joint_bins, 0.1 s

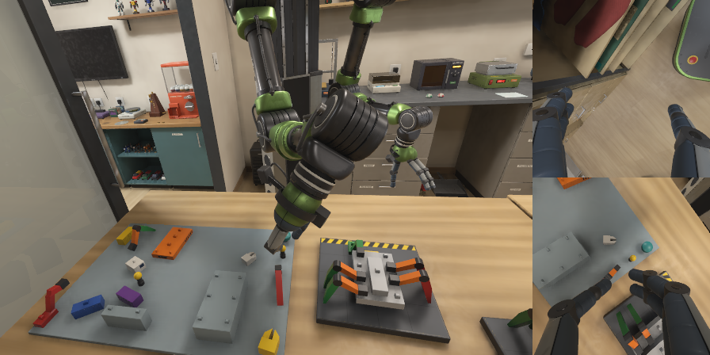R joints 11 24 91 -39 -108 -149, 515 -387 981, -43 -1 -90, -38 91 17, 24, tips 0 -22 146, 12 19 147, -12 19 147. L joints 0 -25 117 0 -107 0, 330 221 799, 42 0 -91, -91 0 -42, 126, tips 0 75 145, 12 -74 147, -12 -74 147. Torso joints 672. Base. Camera 841 -559 1312, -80 35 -48, 44 89 -8

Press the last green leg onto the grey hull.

138 123 136 125 127 133 45 128 128 128 128 128 128 128 128 128 128 128 128 128 128 128 255 128 128 128 128 128 128 128 128 128 128 128 128 128
